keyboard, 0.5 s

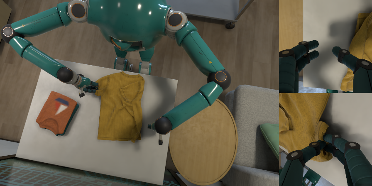R -266 1126 265, 41 91 -8, -90 39 -21, 0, tips 0 -8 146, 12 3 147, -12 5 147. L 95 1071 41, 1 100 0, -100 1 8, 26, tips 0 22 145, 12 -21 147, -12 -21 147. Base. Camera 1179, -1 98 21, 100 1 0

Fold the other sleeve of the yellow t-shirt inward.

R> d30 r26 s4 i3 e7 j9
